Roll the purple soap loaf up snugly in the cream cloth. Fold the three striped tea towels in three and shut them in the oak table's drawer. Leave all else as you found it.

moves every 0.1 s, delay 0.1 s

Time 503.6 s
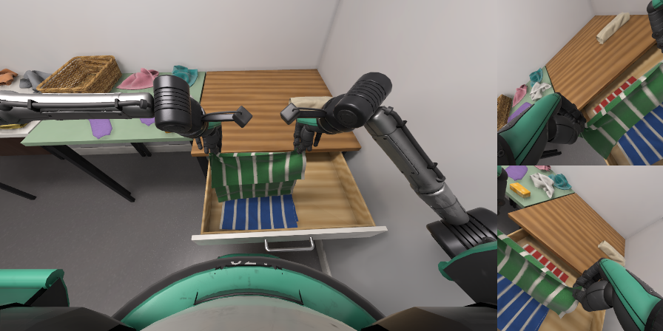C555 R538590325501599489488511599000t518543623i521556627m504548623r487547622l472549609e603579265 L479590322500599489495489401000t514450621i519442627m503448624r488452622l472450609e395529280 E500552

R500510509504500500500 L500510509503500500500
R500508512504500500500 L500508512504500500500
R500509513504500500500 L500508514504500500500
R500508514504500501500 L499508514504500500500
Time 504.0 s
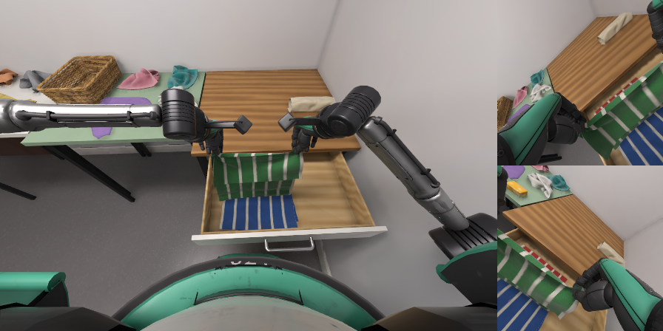C555 R538594329501600493488507599000t518543623i521556627m504548623r487547622l472549609e604580262 L479595326500600493495493400000t514450621i519442627m503448624r488452622l472450609e396532281 E500552

R500508514504500501500 L499508514504500500500e502501502
R500508514504500500500e495506496 L500508514504500500500
R500508514505500500500e494507496 L500508514504500500500
R500508513505500501500 L500508513504500499500
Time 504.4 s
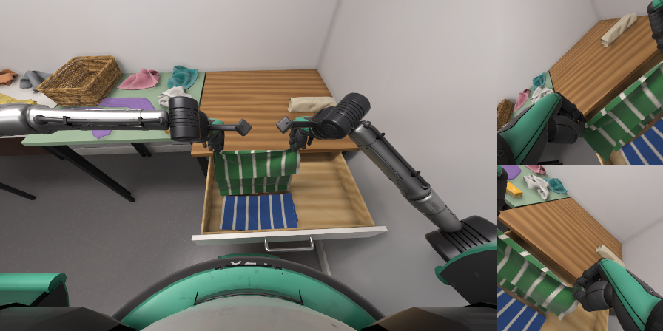C555 R538598335500600498488502599000t518543623i521556627m504548623r487547622l472549609e603581262 L478599332500600498495498400000t514450621i519442627m503448624r488452622l472450609e397533282 E500552

R501508513504500501500 L500509513505500499500
R501508513504500500500 L500508513505500500500
R500508513504500500500 L500508513504500500500
R500509513504500500500 L500508514504500500500
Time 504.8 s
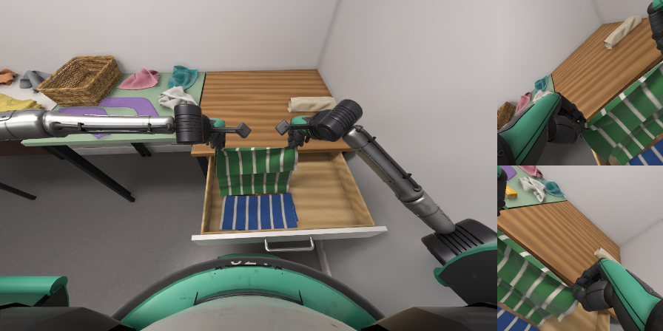C555 R538602341500600504488496599000t518543623i521556627m504548623r487547622l472549609e601583261 L478602337500600505495505400000t514450621i519442627m503448624r488452622l472450609e398535283 E500552

R500509513504500501500 L499508513504500500500
R500509513504500501500 L500508513504500499500
R500509513504500500500 L500509513504500499500
R500509512505500500500 L500509513505500500500
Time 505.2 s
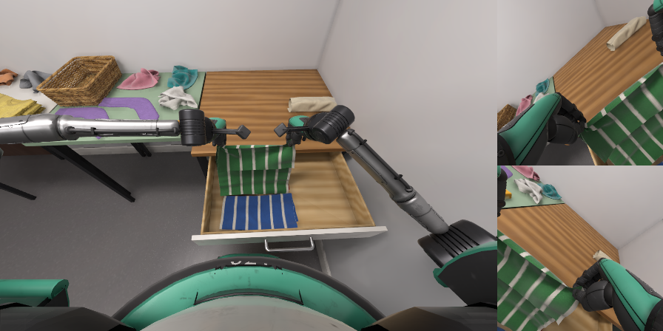C555 R538605347499600509488490599000t518543623i521556627m504548623r487547622l472549609e600584260 L478606343501600510495510401000t514450621i519442627m503448624r488452622l472450609e399538284 E500552

R500509512505500501500 L500509512505500500500
R500509512504500501500 L500510512504500500500
R501509512504500500500 L500510512504500499500e504504503
R500509513505500500500 L500509512505500499500
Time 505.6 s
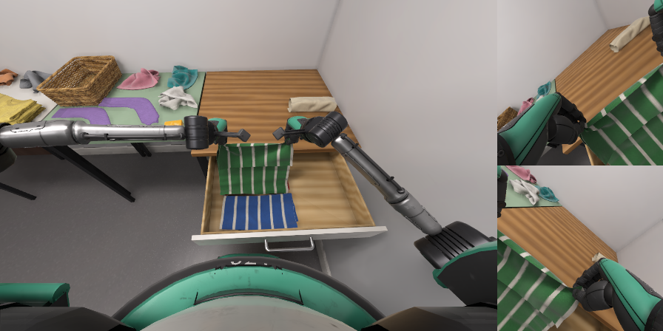C555 R538609352498599515488485598000t518543623i521556627m504548623r487547622l472549609e599585260 L478610349501599516494516401000t514450621i519442627m503448624r488452622l472450609e401541285 E500552

R500510512505500501500 L499509513505499500500
R500509512504501501500 L500509512504500500500
R500509512504501500500 L500510512504500500500
R500509513504500500500 L500509512504500499500
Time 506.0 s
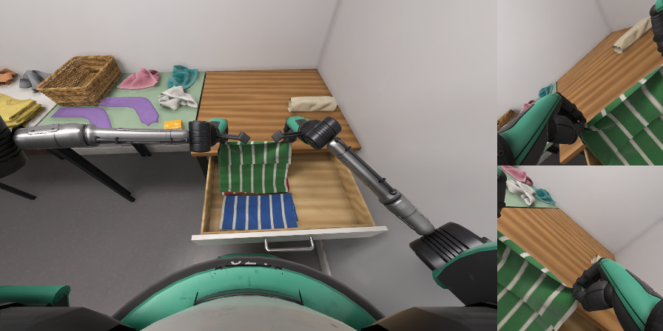C555 R538613357497598521488479597000t517543623i521556627m504548623r487547622l472549609e598586259 L478614354501598521495521402000t514450621i519442627m503448624r488452622l472450609e403542286 E500552

R500509512504500501500 L500509512504500499500
R501508510504500501500 L500507510504500500500
R501506507503500500500 L500505507503500500500
L500503503
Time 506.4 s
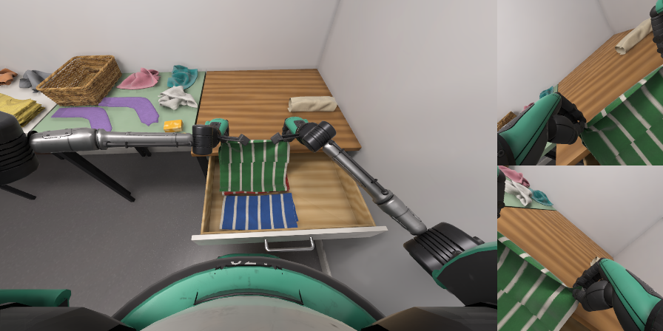C555 R538617362497596526488473596000t517543623i521556627m504548623r487547622l472549609e596587260 L478617359501596526495526404000t514450621i519442627m503448624r488452622l472450609e404545286 E500552

hold
hold
L500499500501500500500
R500500500
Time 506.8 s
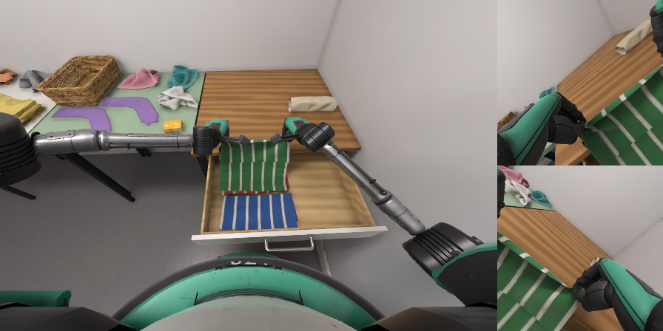C555 R538617363497596527488473595000t517543623i521556627m504548623r487547622l472549609e595587260 L478618359502596527495527404000t514450621i519442627m503448624r488452622l472450609e405546287 E500552

hold
hold
hold
L499499500
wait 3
R500502499502500500500 L500502501502500500500
R500506499504500501500 L500506501503500500500
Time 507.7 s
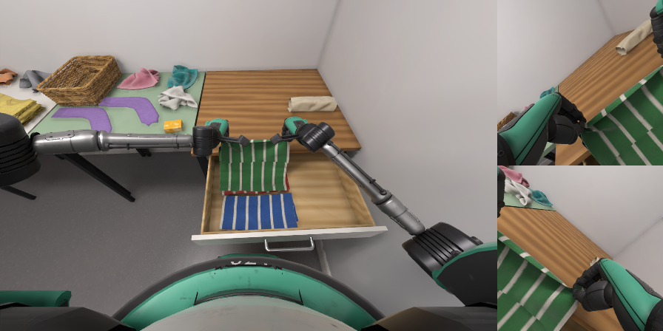C555 R538617363497596527488473595000t517543623i521556627m504548623r487547622l472549609e595588260 L478617359502596528495528404000t514450621i519442627m503448624r488452622l472450609e405546286 E500552

R500510499506500501500 L499510500505500500500
R499513499507500501500 L499513500507500499500e502509498
R499514498507500501500 L499514500508500499500
R500514498507500501500 L499514499508500499500
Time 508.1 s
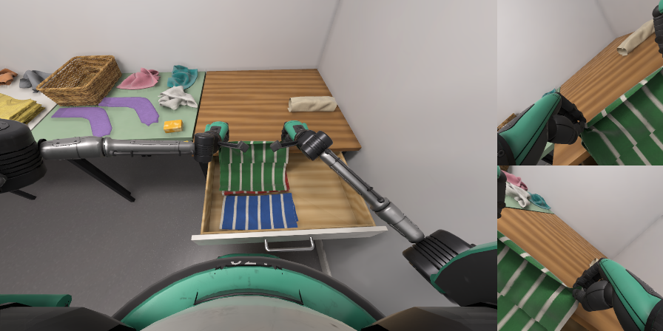C555 R537621363495594534488466593000t517543623i521556627m504548623r487547622l472549609e595589256 L477621360502594534495534406000t514450621i519442627m503448624r488452622l472450609e405549286 E500552

R500514497507500500500i498476489 L499514497507499499500
R500514495506500500500e497506487 L500514496506500500500
R500513493504500500500e498505488 L500513494504500500500
R500512491503500500500e499504488 L500512492503500500500
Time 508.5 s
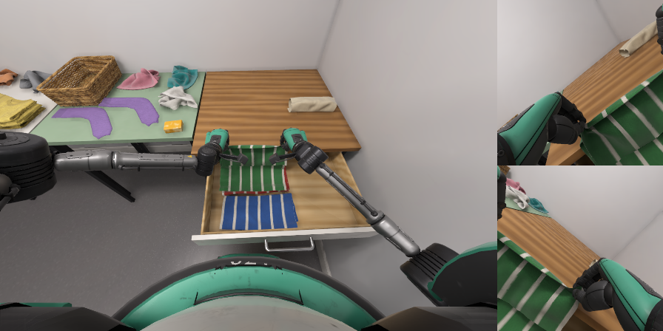C555 R537627362495590543489457590000t518543623i521556627m504548623r487547622l472549609e593592250 L477627360502590543495543410000t514451621i519442627m503448624r488452622l472450609e406555285 E500552

R500510490 L500510490
R500510489 L500509490
R500509490 L500509489
R500509489 L500509489
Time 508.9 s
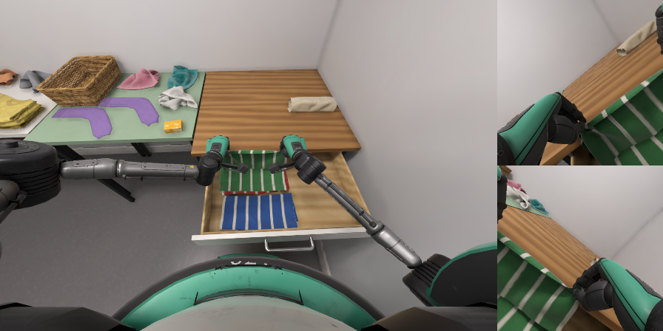C555 R537631358495589545488455588000t518543623i521556627m504548623r487547622l472549609e593594246 L477632356502589545495545411000t514451621i519442627m503448624r488452622l472450609e406558283 E500552

R500509489 L499509489
R500509489 L499509490
R499508489 L499509489
R499508489 L500509489e500503499
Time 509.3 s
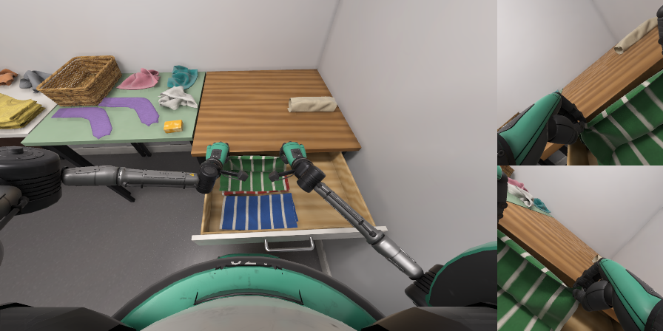C555 R537635353495589545488455588000t518543623i521556627m504548623r487547622l472549609e593595241 L477635352502589545495545411000t514451621i519442627m503448624r488452622l472450609e406560282 E500552

R499509488 L499508489e500502499
R500509489 L500508490
R500508489 L499508489
R499508489 L499509489
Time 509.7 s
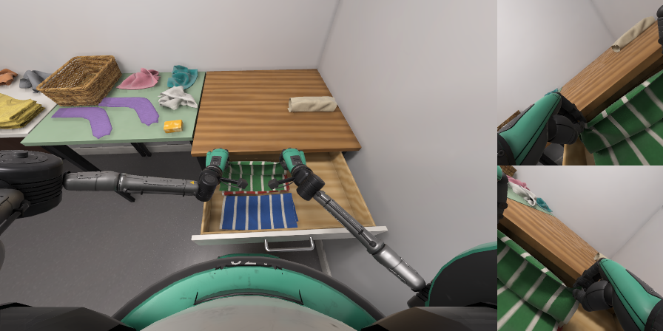C555 R537639349495589545488455588000t518543623i521556627m504548623r487547622l472549609e592596237 L477639347502589545495545411000t514451621i519442627m503448624r488452622l472450609e406562281 E500552

R499509489 L499509489
R500509489 L500509490
R501510489 L500510489
R500510489 L500510489
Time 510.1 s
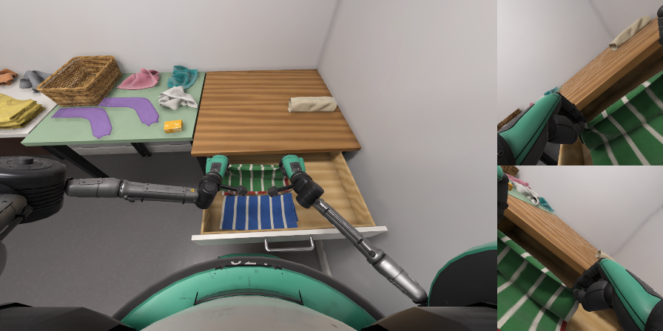C555 R537642344495589545488455588000t518543623i521556627m504548623r487547622l472549609e591596233 L477643343502589545495545411000t514451621i519442627m503448624r488452622l472450609e406564279 E500552

R500510489 L500509490
R500509489 L500509490
R500507492 L500507492
R500505494e500500496 L500505493
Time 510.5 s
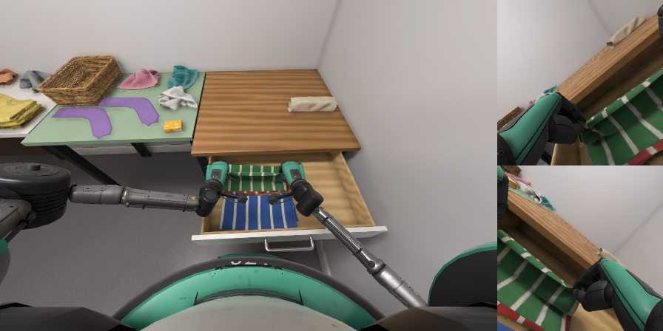C555 R537646340495589545488455588000t518543623i521556627m504548623r487547622l472549609e590597228 L477647338502589545495545411000t514451621i519442627m503448624r488452622l472450609e407567278 E500552

R500502497e501499499
Re501499499 L500501499
hold
hold
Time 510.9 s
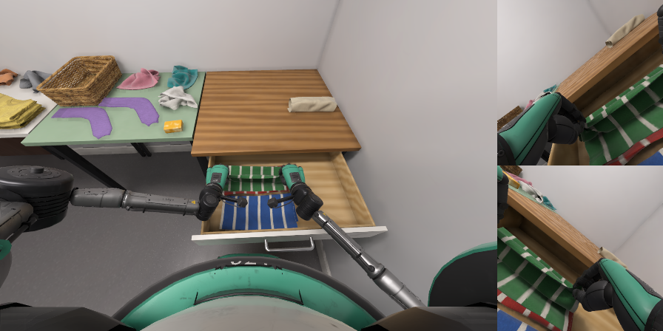C555 R537648338495589545488455588000t518543623i521556627m504548623r487547622l472549609e590597227 L477648337502589545495545411000t514451621i519442627m503448624r488452622l472450609e407568277 E500552

hold
hold
hold
R500501499 L500501499
R500502497 L500502497
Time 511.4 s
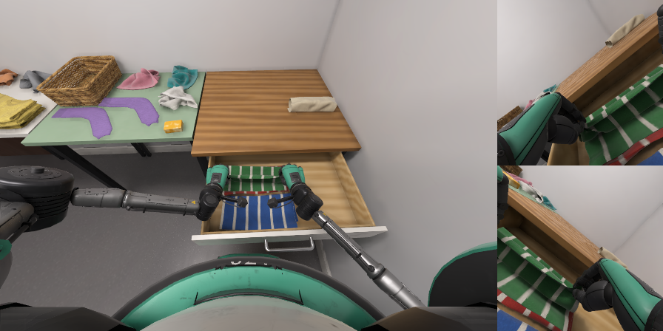C555 R537648338495589545488455588000t518543623i521556627m504548623r487547622l472549609e590597227 L477648337502589545495545411000t514451621i519442627m503448624r488452622l472450609e407568277 E500552

R500504495 L499504495e501500501
R500505494 L499504493
R500506493 L500505493
R500505493 L500505493
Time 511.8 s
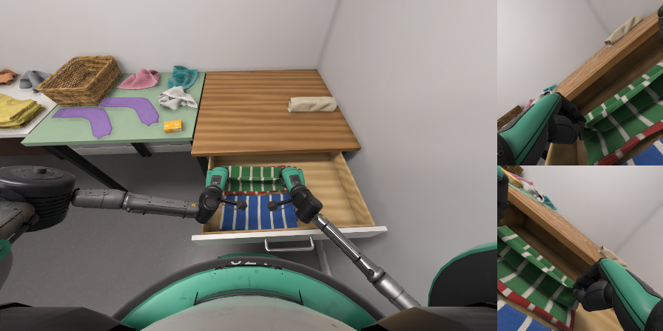C555 R537650336495589545488455588000t518543623i521556627m504548623r487547622l472549609e589597225 L477650335502589545495545411000t514451621i519442627m503448624r488452622l472450609e407568277 E500552

R500505493 L500505493
R499505493500501501500 L499505493
R500505493 L500506492
R500505492500500500500 L500505493
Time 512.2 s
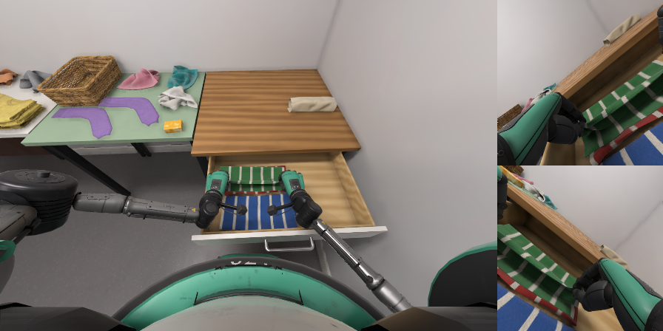C555 R537652333494589545489455588000t518543623i521556627m504548623r487547622l472549609e588597222 L477652332502589545495545411000t514451621i519442627m503448624r488452622l472450609e407569276 E500552

R501504494 L500504494
R500502496 L500502496
R500501498
L500500499
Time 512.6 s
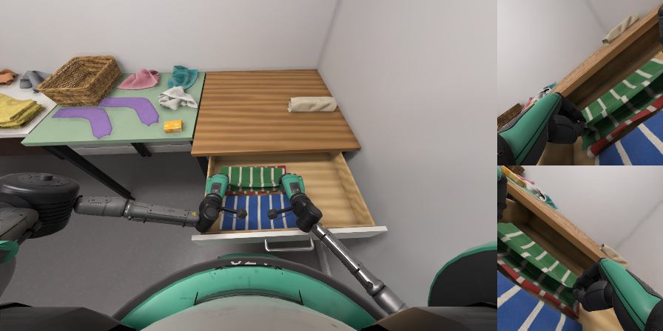C555 R537653331494589545489455588000t518543623i521556627m504548623r487547622l472549609e587597220 L477654330502589545495545411000t514451621i519442627m503448624r488452622l472450609e407571276 E500552

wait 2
Ri498476490 Lt505479488
Rt500518491i499484493m501501499r500505500l499504501 Lt503488493i501515493m501503498r499495500l499496501
Rt498499498i500501498m500511501r500511500l499510501 L500500500t502508501i502501497m500493500r499487500l499489501
Rt498485501i500512499m500517502r499518500l499518501 Lt501521503i501491499m501486501r500483500l500483500
Rt497482502i498513499m500516502r500513500l500513500 Lt500525504i499491499m501485501r501488500l500486500
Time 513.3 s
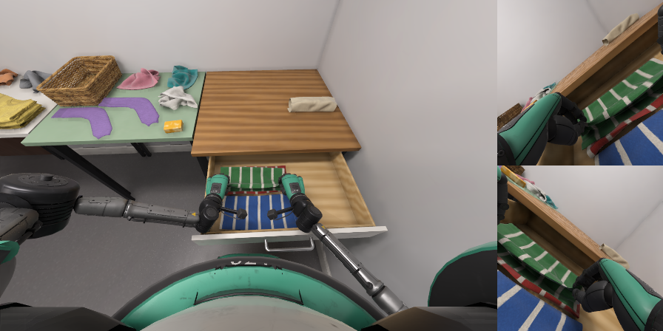C555 R537653331494589545489455588000t517543622i522557626m504554624r487554622l471555610e587597219 L477654329502589545495545411000t515452620i522441626m503444624r487444622l471443610e407571275 E500552

Rt498483502i499511499m500513501r501509499l501511499 Lt500522503i499491500m502489501r501491500l501493499
Rt499493501i500503499m500505500r501506500 Lt500509501i500496500m501496500l501495499
Ri500499500m500501500 Lt500501500i500499500
Lt500498500m500501500
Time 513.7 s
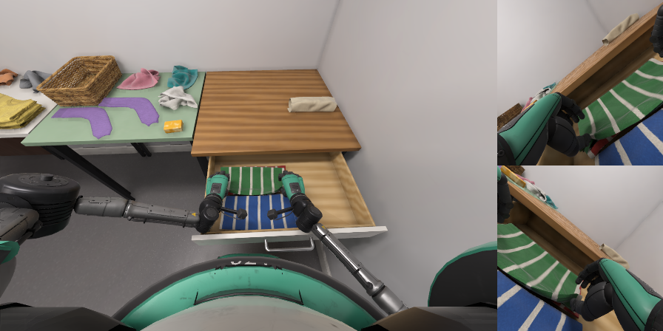C555 R537653331494589545489455588028t515525624i521568625m504568625r488567621l472569609e587597219 L477654329502589545495545411029t515476624i521432625m504432625r488433622l472432609e408571275 E500552

R500500499t500501500
L500500499
hold
hold
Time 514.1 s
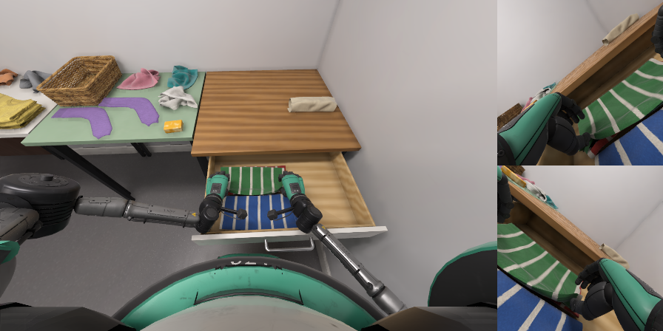C555 R537653331494589545489455588026t515526624i521567625m504567625r488568622l472570609e587597219 L477654329502589545495545411026t515474624i521432625m504432625r488432622l473430609e408571275 E500552

hold
R500500499
L500500499
hold
R500500500
hold
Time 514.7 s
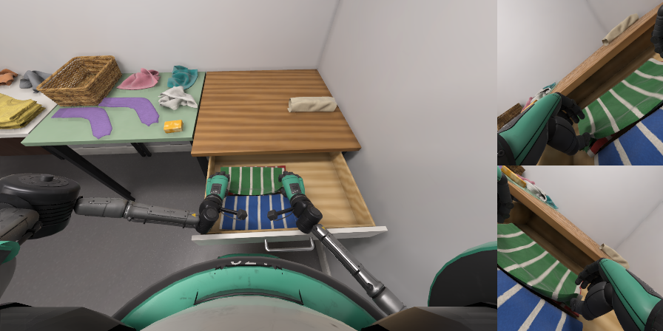C555 R537654331494589545489455588026t515526624i521567625m504567625r488568622l472570609e587597219 L477654329502589545495545411026t515474624i521432625m504432625r488432622l473430609e408571275 E500552

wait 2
R500499498 L500500499
R500499497499500500500 L500499497499500500500
R500498495498500500500 L500498494498500500500
R499498493497500500500 L500497493497500500500
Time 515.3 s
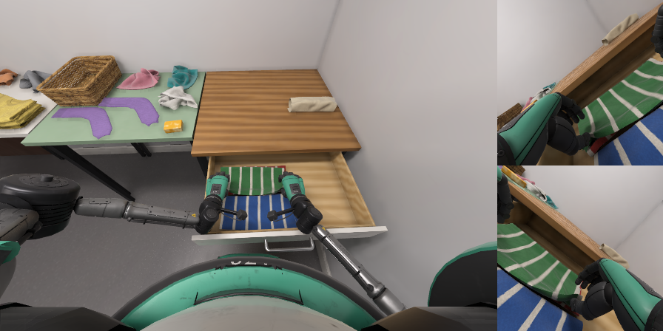C555 R537654330494589545489455589026t515526624i521567625m504567625r488568622l472570609e587597218 L477654328502589545495545411026t515474624i521432625m504432625r488432622l473430609e407571275 E500552

R500498492496500499500 L500497493496500500500
R500497493496500499500 L499498494496500500500
R500497495494500499500 L500498494494500500500e497494503
R500498495492500499500 L500499495492500501500
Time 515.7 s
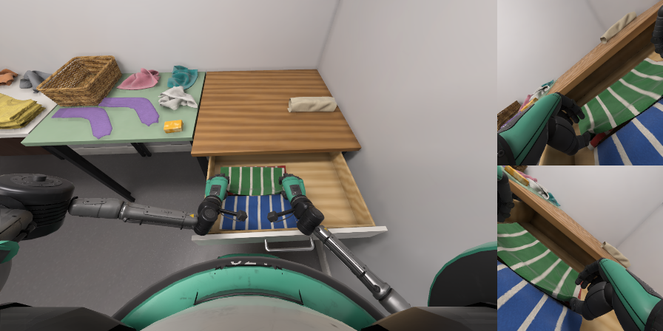C555 R537653327495591540489459591026t515526624i521567625m504567625r488568622l472570609e590595219 L477653325502591540495540409026t515474624i521432625m504432625r488432622l473430609e406570275 E500552

R500499496491500499500 L500498496491500501500
R500499495491500499500 L500498496491500501500
R500499496492500499500 L500498496492500500500
R500499497494500500500 L500499497494500500500
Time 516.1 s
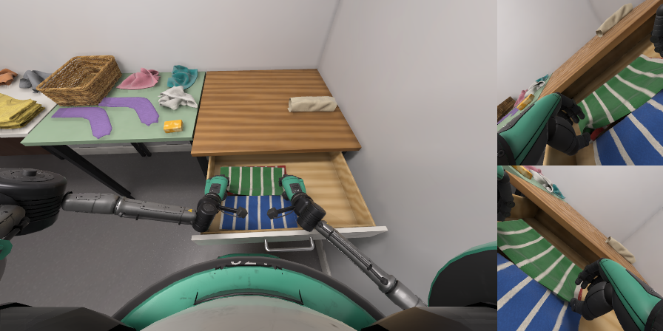C555 R537652325497596529488470595026t515526624i521567625m504567625r488568622l472570609e595594223 L477652323501596529495529405026t515474624i521432625m504432625r488432622l473430609e404567276 E500552

R500499498
R500499499e504498504
Re503498503
hold
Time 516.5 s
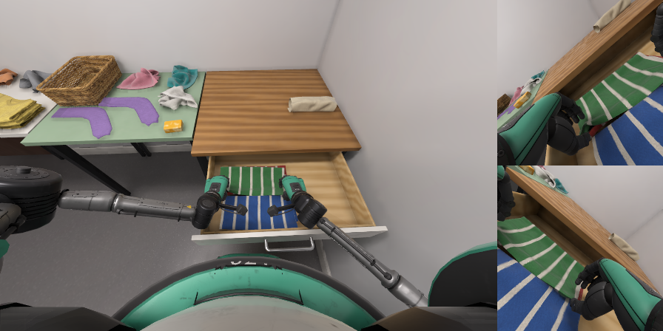C555 R537652323497597524488476596026t515526624i521567625m504567625r488568622l472570609e596593225 L477652322501597524495524403026t515474624i521432625m504432625r488432622l473430609e404566276 E500552

hold
R500501500498500500500 L500501499498500500500
R499502500496500499500 L500502500496500500500
R499503500494500499500 L500503501495500501500
